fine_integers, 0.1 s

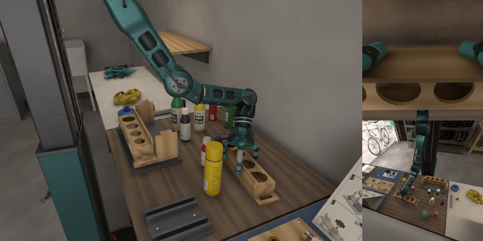R 465 -89 38, 0 0 -100, 49 87 0, 103, tips 0 -57 152, 52 30 152, -54 31 155. Base. Camera 61 -741 619, 24 85 -47, 96 -28 -1
46522,-8886,3755,-7929,-30395,-12,10273,0,-5703,15237,5153,2975,15225,-5410,3123,15493,0,0,0

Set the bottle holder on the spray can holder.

46614,-8933,5047,-7899,-30395,-7,8530,0,-4654,15211,4239,2440,15309,-3695,2099,15494,0,-1,5
